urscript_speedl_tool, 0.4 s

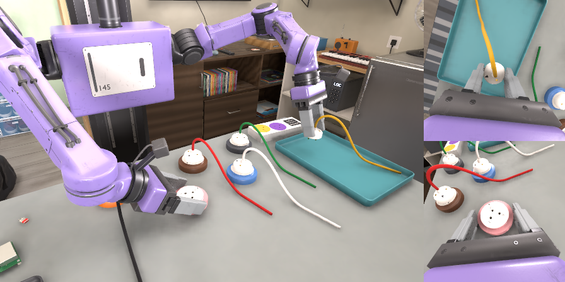R -35 382 443, 70 55 45, 54 2 -84, 74. L 287 325 656, 26 93 -27, -72 0 -69, 43. Camera 405, 2 49 87, 100 -3 0

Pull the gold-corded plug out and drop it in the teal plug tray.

speedl(in_tool([-0.001, 0.000, -0.001, 0.00, 0.01, 0.00]), a=5) # right
rq_move(0) # right
speedl(in_tool([-0.004, 0.000, 0.003, 0.00, 0.00, 0.00]), a=5) # left
rq_move(164) # left
